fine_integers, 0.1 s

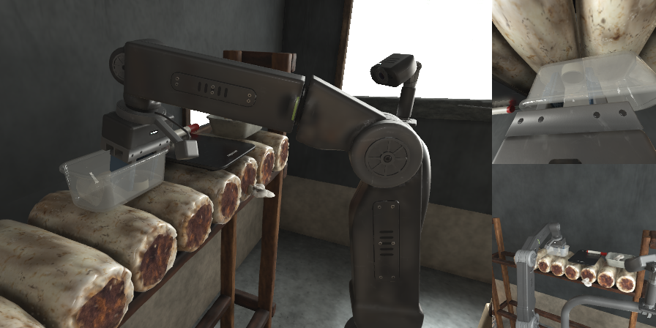R 403 41 131, 25 0 -97, 0 100 0, 38. Camera 33 425 342, 38 -86 -35, -91 -42 3
40273,4117,13065,59,28912,-19,3751

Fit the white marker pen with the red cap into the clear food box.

40274,4118,15066,53,28914,-18,3751
